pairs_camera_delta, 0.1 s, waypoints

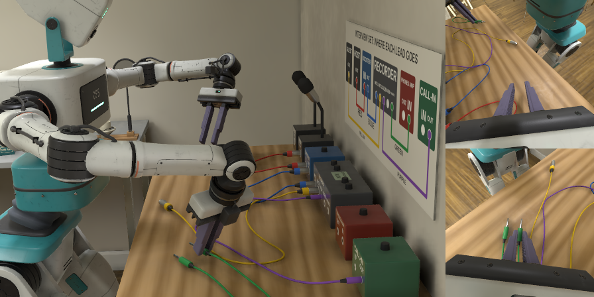R -42 211 1331, -27 73 63, 80 -20 57, 13. L -43 -26 1873, -25 92 -31, -89 -9 44, 29. Base. Camera 598, -4 -96 -27

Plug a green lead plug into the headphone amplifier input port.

R: position x=+6 y=-17 z=-5 rotation rx=+0.3 ry=+0.1 rz=+0.4 grip=-12 | L: position x=-1 y=+1 z=+0 | base forward=+0 left=+0 turn_left=+0.0
